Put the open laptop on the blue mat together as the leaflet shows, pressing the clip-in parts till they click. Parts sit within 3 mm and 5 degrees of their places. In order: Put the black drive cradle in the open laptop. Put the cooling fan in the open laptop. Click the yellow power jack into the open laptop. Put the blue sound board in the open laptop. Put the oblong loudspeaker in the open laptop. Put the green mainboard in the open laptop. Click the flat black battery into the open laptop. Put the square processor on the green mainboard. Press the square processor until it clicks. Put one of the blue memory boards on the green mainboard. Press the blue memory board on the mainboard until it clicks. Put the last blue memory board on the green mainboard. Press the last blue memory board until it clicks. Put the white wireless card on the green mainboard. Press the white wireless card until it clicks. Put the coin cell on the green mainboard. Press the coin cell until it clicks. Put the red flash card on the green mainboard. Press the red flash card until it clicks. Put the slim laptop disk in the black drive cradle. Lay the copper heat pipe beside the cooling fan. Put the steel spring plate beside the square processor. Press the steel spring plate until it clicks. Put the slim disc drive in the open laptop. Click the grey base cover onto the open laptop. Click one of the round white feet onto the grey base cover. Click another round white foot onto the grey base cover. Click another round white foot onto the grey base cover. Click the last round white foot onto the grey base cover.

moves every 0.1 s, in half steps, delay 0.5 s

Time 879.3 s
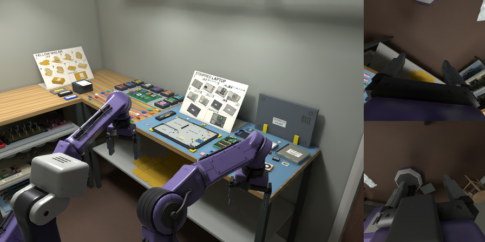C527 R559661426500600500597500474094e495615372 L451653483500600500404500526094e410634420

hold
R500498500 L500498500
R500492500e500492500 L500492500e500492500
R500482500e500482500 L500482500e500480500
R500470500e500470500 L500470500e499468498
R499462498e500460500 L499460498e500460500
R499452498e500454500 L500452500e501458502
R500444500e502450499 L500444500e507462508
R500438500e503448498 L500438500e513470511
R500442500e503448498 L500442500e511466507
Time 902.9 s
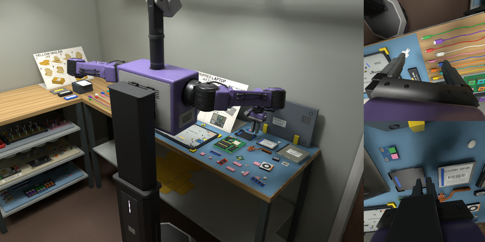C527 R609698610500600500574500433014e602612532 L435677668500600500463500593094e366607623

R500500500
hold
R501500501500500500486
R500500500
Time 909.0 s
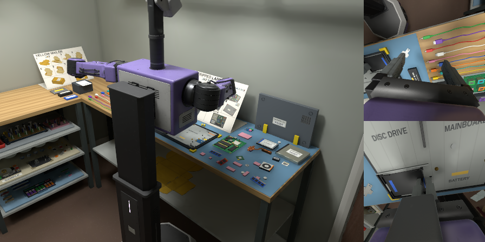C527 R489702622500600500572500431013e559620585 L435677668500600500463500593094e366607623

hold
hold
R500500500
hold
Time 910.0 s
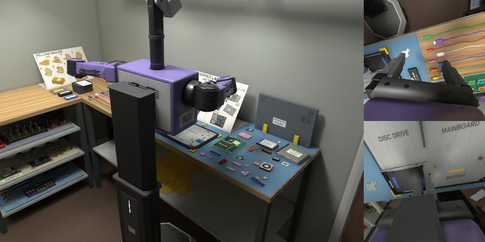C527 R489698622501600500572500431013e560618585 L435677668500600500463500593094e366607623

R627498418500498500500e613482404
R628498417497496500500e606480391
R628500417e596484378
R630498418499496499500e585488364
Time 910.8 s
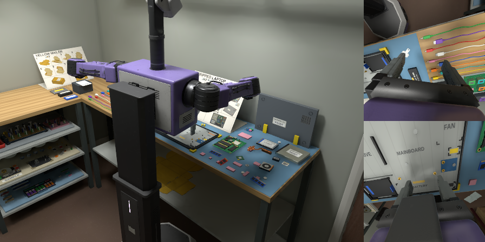C527 R520695603500600501574501433066e590612560 L436677668500600500463500593094e366607622

R630500418499496499500e505492328
R630500418499496499500e487496329
R630498418499496499500e471496338
R631500417499496499500e457500349
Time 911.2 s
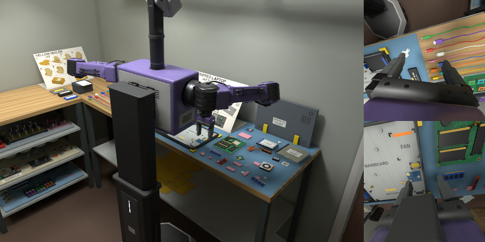C527 R540694591500600501576501435066e600610540 L435677668500600500463500593094e366607623

R630500418499496499500e448506366
R630500418
R630500418499496499500
R630500418
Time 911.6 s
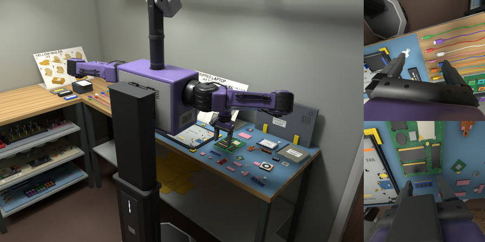C527 R562694577500600501577501437066e603609509 L435677668500600500463500593094e366607623

R623500422
R603498436499498499500
R576498452
R543500472
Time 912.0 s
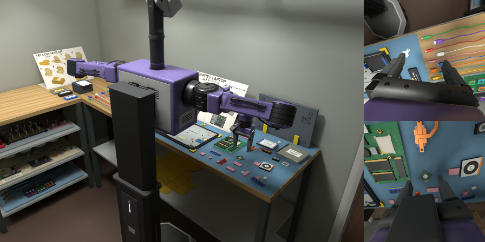C527 R585694562500600501579500438066e594609484 L435677668500600500463500593094e366607623

hold
R504500499
hold
hold
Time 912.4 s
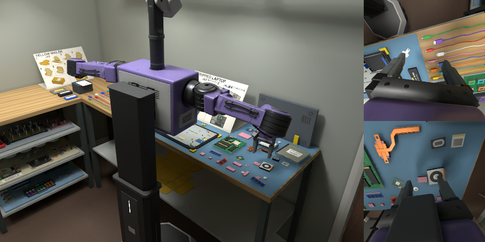C527 R608694548500600500580500440066e585611471 L435677668500600500463500593094e366607623

hold
hold
hold
R493514490
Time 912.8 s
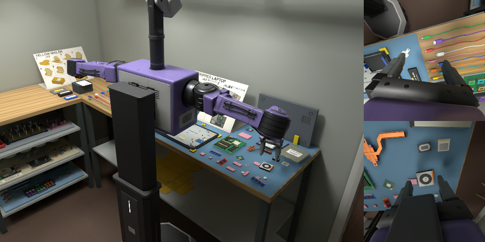C527 R612694545500600500580500440066e584611471 L435677668500600500463500593094e366607623

R488530481
R486546477499500501500
R488552481
R493546490
R497536497
R500520500
R500510500
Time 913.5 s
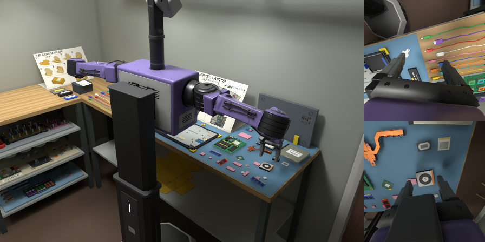C527 R611696544501600500580500440066e584611470 L435677668500600500463500593094e366607623

hold
hold
hold
R500500500500500500481
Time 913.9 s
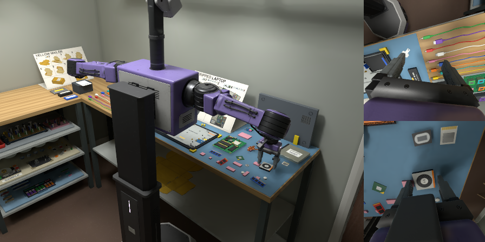C527 R610704541500600499580500440066e585611471 L435677668500600500463500593094e366607623

hold
hold
hold
hold
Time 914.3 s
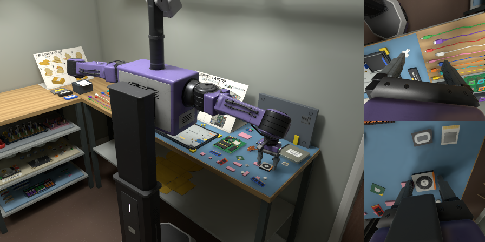C527 R610705542500600499580500440066e585611472 L435677668500600500463500593094e366607623

hold
R499472501500500500490
R491446508500496500500
R466432539501482501500
R435442571500464500500
R412462599500448500500
R404480610500438500500
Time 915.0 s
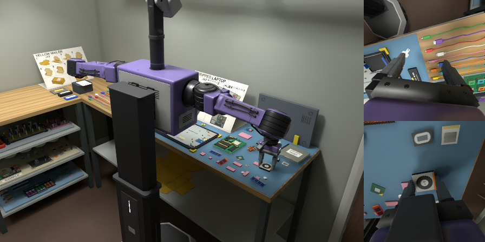C527 R610705542500600499580500440053e585611471 L435677668500600500463500593094e366607623

R401492613500432503500
R399498615500426503500
R398500613501424501500e557490639 Le500498500
R398500613501422501500e545496649 Le499498501
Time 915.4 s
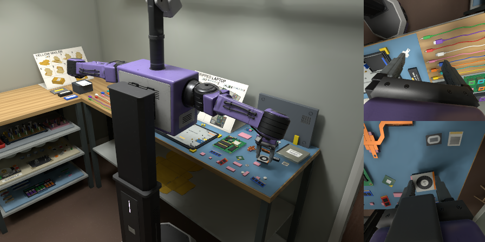C527 R605696547500600500585500448053e585611471 L435677667500600500463500593094e366607623

R398500613501422501500e529500653 Le499498501
R399500615501424501500e515500661 Le499498501
R398500616501426501500e498504661
R399502615501432501500e484508655
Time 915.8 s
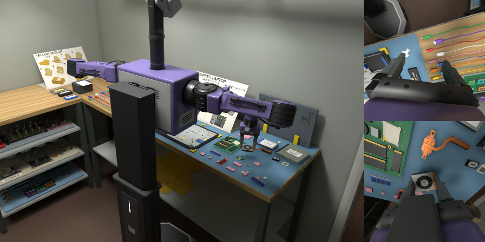C527 R585693569500600499600500492053e600607496 L435677668500600500463500593094e366607623

R399508612501438501500e470514647 Le499502501
R407516605501448501500e459520635
R425526584503466500500e459528604
R448532559503482500500
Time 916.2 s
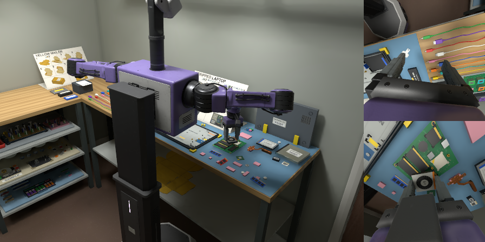C527 R567693589500600499592500539053e603607525 L435677668500600500463500593094e366607623

R474526531
hold
R500504503
hold
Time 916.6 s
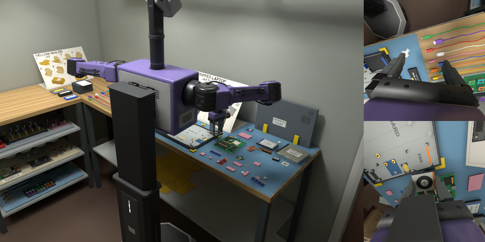C527 R550695609500600498572501569053e597610550 L435677668500600500463500593094e366607623

hold
hold
hold
hold
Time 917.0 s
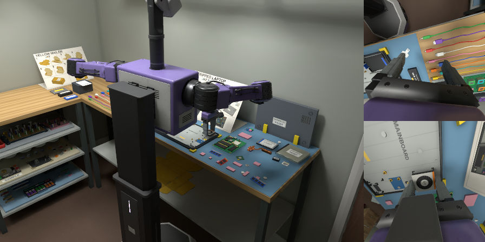C527 R545699614501600499569500573053e594613554 L435677668500600500463500593094e366607623

R501504499
R503510497
R501516499
R501516499
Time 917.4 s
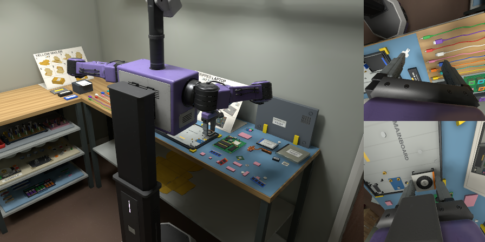C527 R545699614500600500569500573053e594613554 L435677668500600500463500593094e366607623

R500514500
R500510500
R500506500
hold
hold
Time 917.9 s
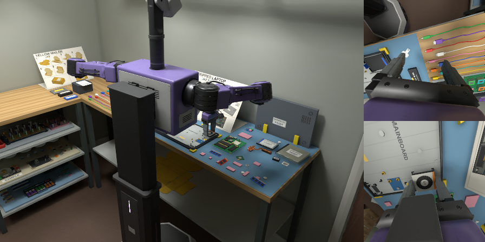C527 R545700614500600500569500573053e594614554 L435677668500600500463500593094e366607623

R500502500500502500510
R500500500500502500508
hold
R500496500
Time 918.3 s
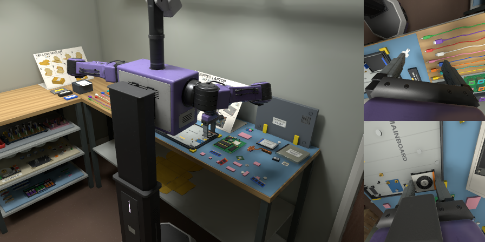C527 R545702614501600500569500573053e594614554 L435677668500600500463500593094e366607623

R501490499
R501484499
R500478500
R500476500
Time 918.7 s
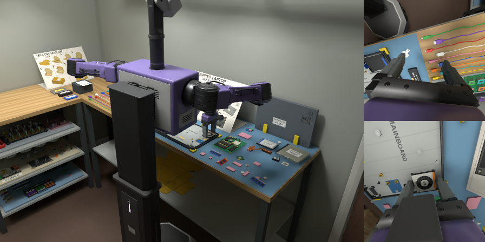C527 R545702614501600500569500572061e594614555 L435677668500600500463500593094e366607623

R500482500
hold
hold
hold
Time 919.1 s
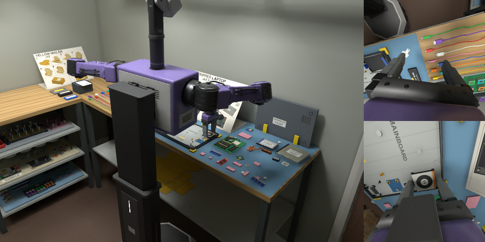C527 R545700614501600500569500572061e594613554 L435677668500600500463500593094e366607623

R494490520500494500465e493504513
R487480546500486500500e480504534
R475478586499468501500e461510560
R466486620499452501500e438516585
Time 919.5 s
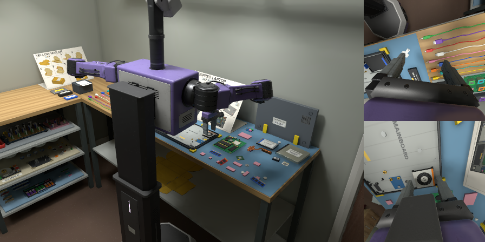C527 R545698614501600500569500572061e594611554 L435677668500600500463500593094e366607623

R460492637501440501500e422528592
R459496638501438501500e411530589
R466494617501448501500e416526574
R473498587501464501500e429520556
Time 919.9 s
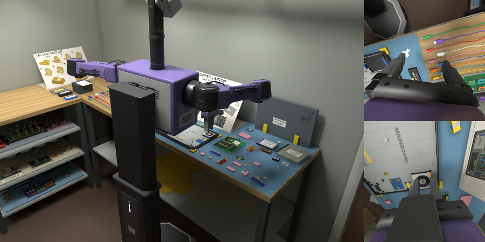C527 R544696619501600500565500576026e593612556 L436677668500600500463500593094e366607623

R485498551503480500500
hold
hold
hold
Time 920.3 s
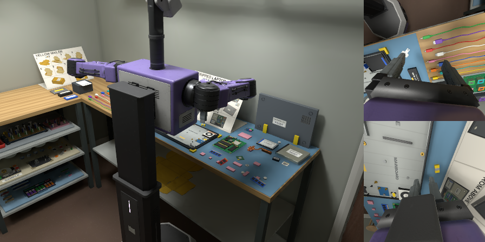C527 R537694645500600498532502595026e577617575 L435677668500600500463500593094e366607623

hold
hold
hold
hold
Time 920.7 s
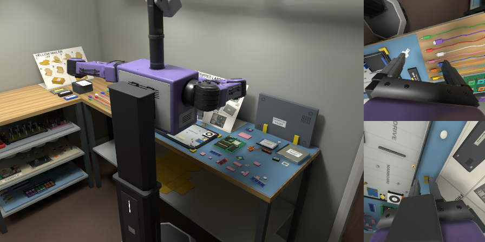C527 R535694651500600499524501597026e571618579 L435677668500600500463500593094e366607623

hold
R511514500500510500500
R521528499500520500500
R525544498500526500500
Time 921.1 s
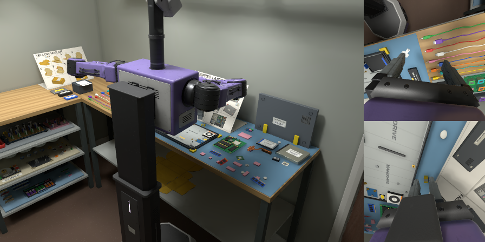C527 R535694651500600500524501597026e571618579 L435677668500600500463500593094e366607623

R520550497501524499500
R511546497501516499500
R503536500e493524498
R500520500
hold
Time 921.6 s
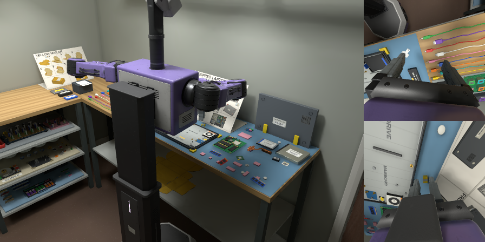C527 R537698651500600499532501595026e572619578 L435677668500600500463500593094e366607623

R500500500500500500500
hold
hold
R500500500500500500481
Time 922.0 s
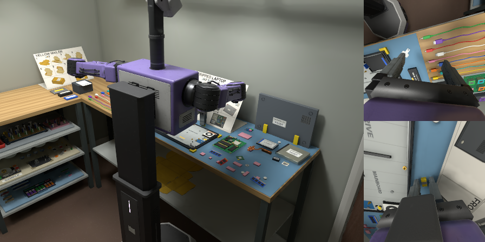C527 R539705651500600500539500592026e571623578 L435677668500600500463500593094e366607623

hold
hold
hold
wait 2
R500470494500502500500
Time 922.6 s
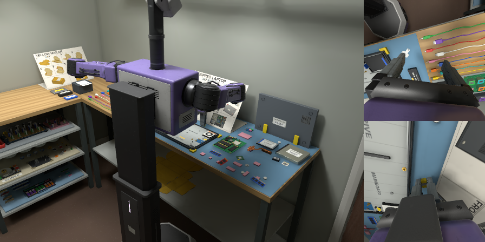C527 R539705651500600500539500592013e570623578 L435677668500600500463500593094e366607623

R500442483500504500500
R501428443500514500500e560450464
R501442395499524501500e580448442
R501464357499534501500e590454421
R501482340497540500500e580460416
R499500339497540500500e571474412
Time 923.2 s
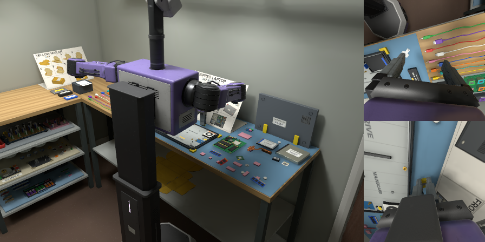C527 R539701650500600500540500592013e572620577 L435677668500600500463500593094e366607623

R499512347497536500500e559482415
R499528376497524500500e542500431
R498534412e526512452
R501530452497504500500e510510479
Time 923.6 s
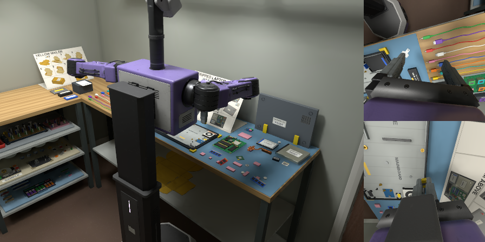C527 R539693629500600501556499583013e587612565 L435677668500600500463500593094e366607623

R500516480499502501500
hold
hold
hold
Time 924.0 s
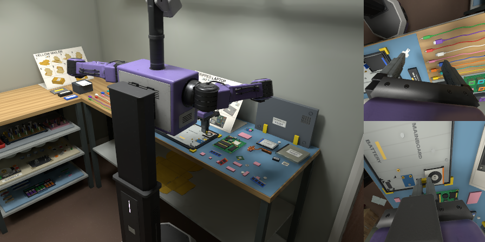C527 R539695608501600501568499573013e594610554 L435677668500600500463500593094e366607623

hold
hold
hold
R499504499
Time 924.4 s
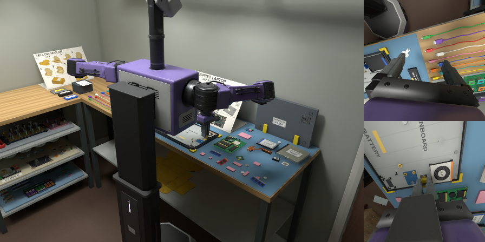C527 R539698604500600500569500572013e596611551 L435677668500600500463500593094e366607623

R499510499
R499514499
R500514500
R500512500
R500510500
hold
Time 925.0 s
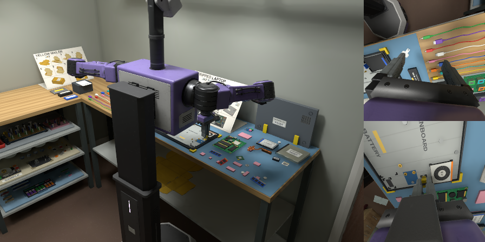C527 R539698604500600500569500572013e596612551 L435677668500600500463500593094e366607623

hold
hold
R500506500
R500512500
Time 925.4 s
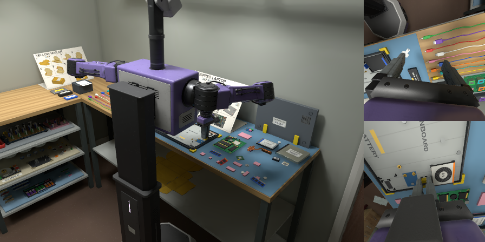C527 R539701604500600500569500572013e596613552 L435677668500600500463500593094e366607623

R501518499
R501522499
R501526499
R501528499
hold
R501524499
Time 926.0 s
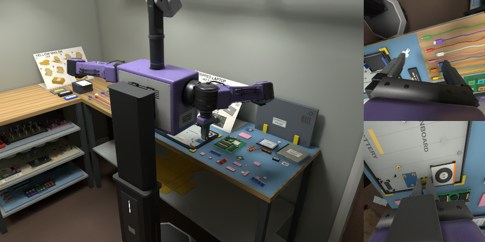C527 R538702604500600500569500572013e595613552 L435677668500600500463500593094e366607623

R501514499e500512497
R501504499e501506496
R501500499e501504496
R500498500
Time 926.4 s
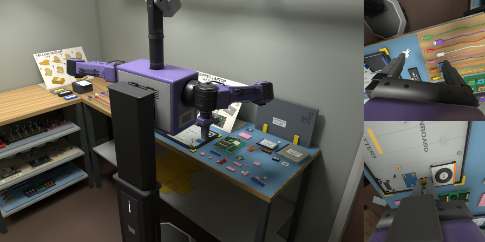C527 R539702604501600500569499572013e595613552 L435677667500600500463500593094e366607623

hold
hold
hold
R500498500500500500510
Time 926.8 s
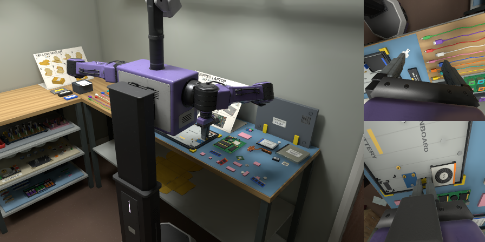C527 R539702604500600500569500572013e595614552 L435678668500600500463500593094e366607623

R500500500500500500508
hold
R501500499
R501494499
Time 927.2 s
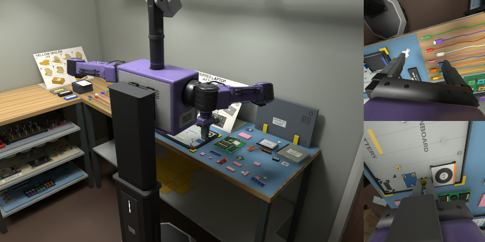C527 R539702604500600500569500572013e595614552 L435677668500600500463500593094e366607623

R500486500
R500478500
R499476499
R500482500
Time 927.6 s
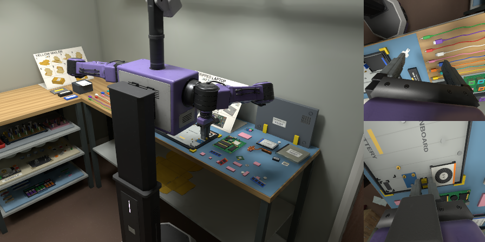C527 R539702604500600500569500572021e595614552 L435677668500600500463500593094e366607623

hold
hold
hold
R517490503500500500479
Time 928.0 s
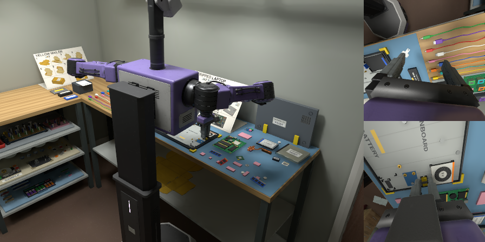C527 R539699604500600500569500572021e596612551 L435677668500600500463500593094e366607623

R539480509501500499500e513492473
R580478519506500494500e519490456
R613486530510500490500e522494445
R635494539513500487500e521496444
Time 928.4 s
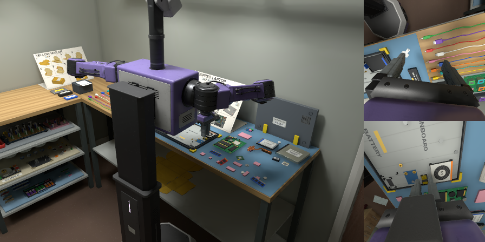C527 R539698604500600500569500572021e596611551 L435677668500600500463500593094e366607623

R639498549514500486500e515500455
R638498556516500485500e509502469
R636498563517500483500e504506482
R635498567517498483500e503504489
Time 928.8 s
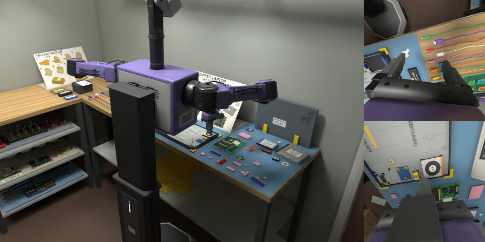C527 R547695606502600502569497572000e598609547 L435677668500600500463500593094e366607623

R633498568517498483500e500510497
R631498568516500485500e497510508
R622498565514500486500e494514517
R601498555511500489500
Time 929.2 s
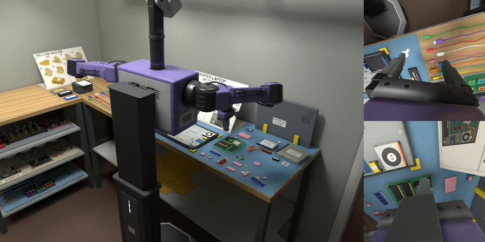C527 R572694615510599511568485571000e601609539 L435677668500600500463500593094e366607623

R574498542
R541498525504500496500
R517500512
hold
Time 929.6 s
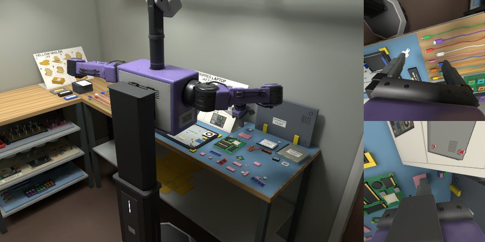C527 R598694628520596521566471569000e600611539 L435677668500600500463500593094e366607623

hold
hold
hold
hold
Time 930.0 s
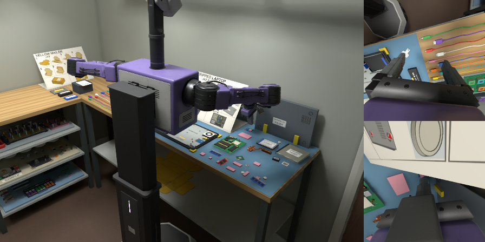C527 R608694633523594524565467569000e600612542 L435677668500600500463500593094e366606623

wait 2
R507512507503504500500
R514528514503508500500
R515544516501512499500
R514550512500512500500
R506544506e490526518
R503534503e494522506
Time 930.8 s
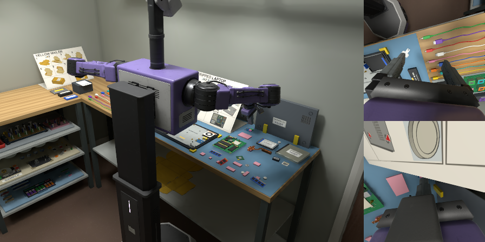C527 R608694634523594524565466568000e600612542 L435677668500600500463500593094e366606623

hold
R501508499
hold
R501506499500500500500
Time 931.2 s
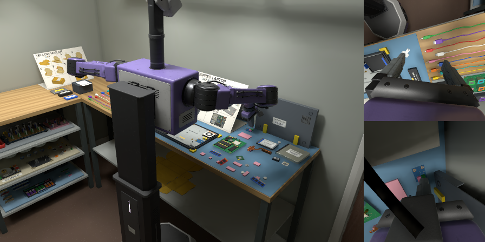C527 R611701636525594523569466564000e597616547 L435677668500600500463500593094e366606623

hold
hold
R501504499
R500504497
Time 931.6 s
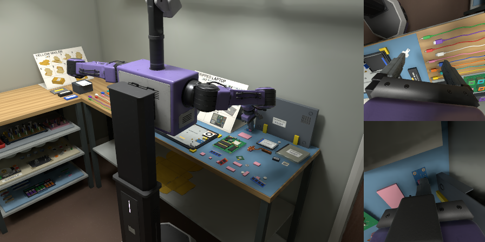C527 R611704636525594524569466563000e597618547 L435677668500600500463500593094e366607623

R496504484
R491504470
R488504462
R489504466
R495498477
R497488489
R500470497
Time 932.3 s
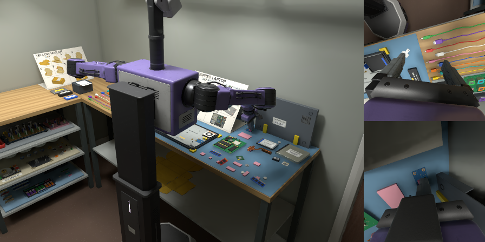C527 R611704636525594524569465563000e597617546 L435677668500600500463500593094e366607623

R500454500e506482486
R500446500e506482486
R499450499
R500466500
